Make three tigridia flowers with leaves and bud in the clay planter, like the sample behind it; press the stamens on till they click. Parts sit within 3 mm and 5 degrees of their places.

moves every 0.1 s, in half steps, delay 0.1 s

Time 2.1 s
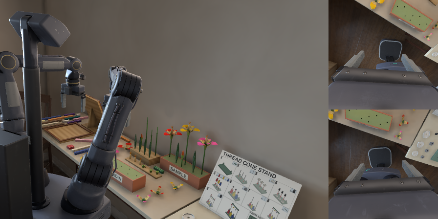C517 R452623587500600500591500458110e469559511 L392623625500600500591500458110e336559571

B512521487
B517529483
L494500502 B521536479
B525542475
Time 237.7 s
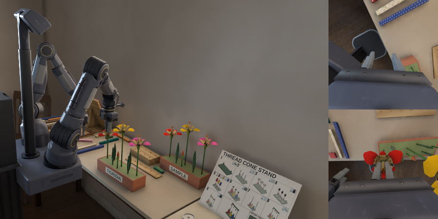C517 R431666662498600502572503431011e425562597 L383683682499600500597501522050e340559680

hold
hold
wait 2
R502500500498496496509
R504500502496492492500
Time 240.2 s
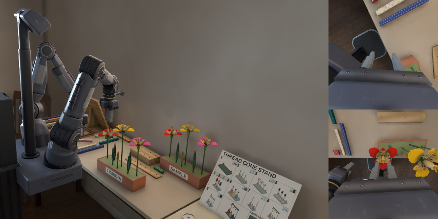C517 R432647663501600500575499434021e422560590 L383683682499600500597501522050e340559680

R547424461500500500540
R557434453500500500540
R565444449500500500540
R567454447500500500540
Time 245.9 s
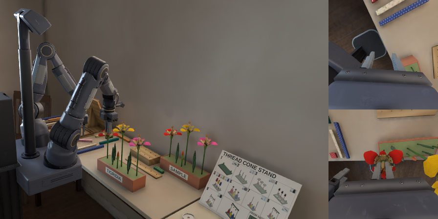C517 R431666662497600503572504431011e425562597 L383683682499600500597501522050e340559680

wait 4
R500498498
hold
hold
hold
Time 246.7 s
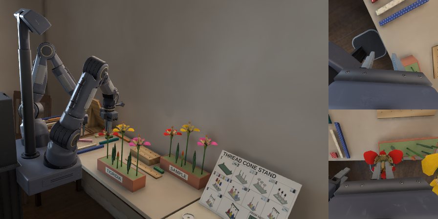C517 R431665662497600503572504431011e425562596 L383683682499600500597501522050e340559680

R500500502496496496509
R500500504494492492500
R500502504
R502502500498498496500
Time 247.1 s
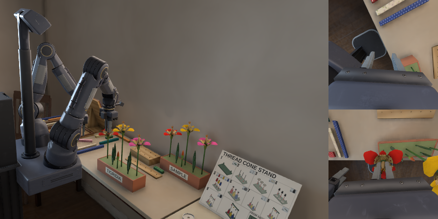C517 R431665663499600501575501433011e425562598 L383683682499600500597501522050e340559680

R502502498500500496509
R500500498500500498510
R500500498500500498509
hold
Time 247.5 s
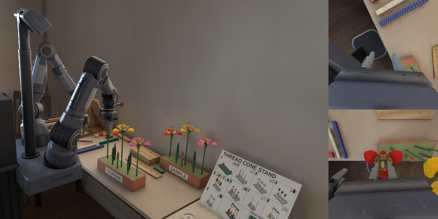C517 R432666663500600500575500433022e425562598 L383683682499600500597501522050e340559680

hold
R498498498
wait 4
R498482498
R498464498
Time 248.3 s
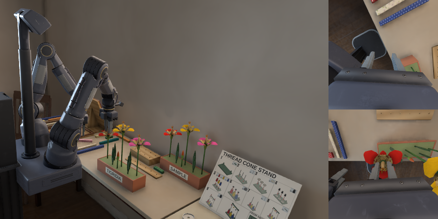C517 R432665663501600500575499433021e424562598 L383683682499600500597501522050e340559680

R498450498
R498442498
R498428500
R502416500498500500540
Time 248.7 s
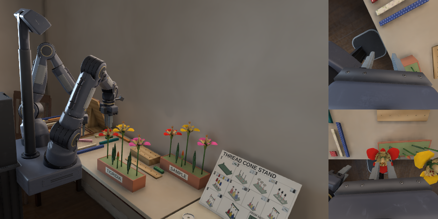C517 R432656663501600501575500433021e423560593 L383683682499600500597501522050e340559680

R516412490498500502540
R531416475500500502540
R549424459500500502540
R559434451498500500540
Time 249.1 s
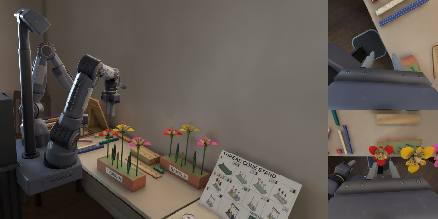C517 R435638661500600500575500434040e421559586 L383683682499600500597501522050e340559680

R565444449498500500540
R565452449500500500532
R561462451
R547474461
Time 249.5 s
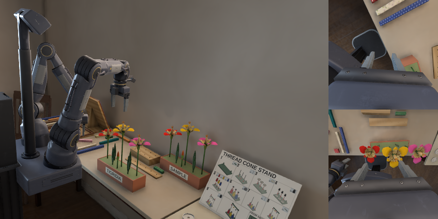C517 R451624648500600500575500434100e420559576 L383683682499600500597501522050e340559680

R533484471
R520490482
R508496490
hold
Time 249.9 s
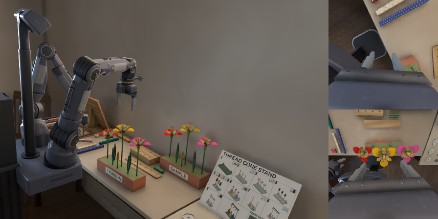C517 R458621643500600500575500434100e420559574 L383683682499600500597501522050e340559680

hold
hold
hold
hold
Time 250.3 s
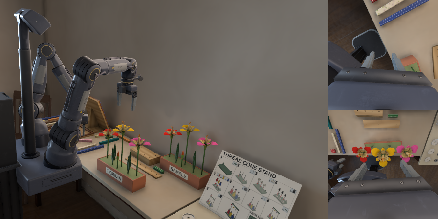C517 R458621643500600500575500434100e420559574 L383683682499600500597501522050e340559680

hold
hold
hold
hold
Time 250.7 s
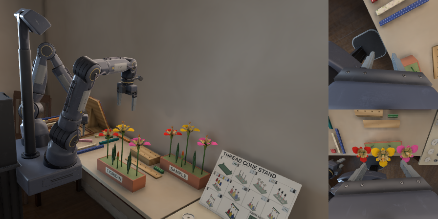C517 R458621643500600500575500434100e420559574 L383683682499600500597501522050e340559680

hold
hold
hold
hold
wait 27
done
